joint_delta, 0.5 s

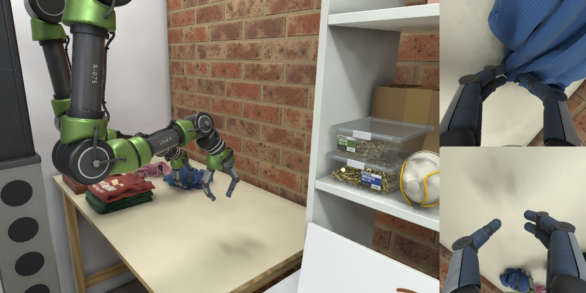R joints -8 -18 117 -20 -64 -148, 411 -206 163, 0 0 -100, -94 34 0, 38, tips 0 -28 146, 12 27 146, -12 27 147. L joints -3 -2 76 -24 -21 -149, 552 211 37, 26 0 -97, 95 16 26, 20, tips 0 19 146, 12 -17 147, -12 -18 147. Torso joints 798. Base. Camera -195 -948 587, 61 75 -27, 77 -63 0

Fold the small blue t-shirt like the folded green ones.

R500500500500500500499t500501500i500500500m500500500 L497489512496498505480t500489500i500511500m500511500 B500500500
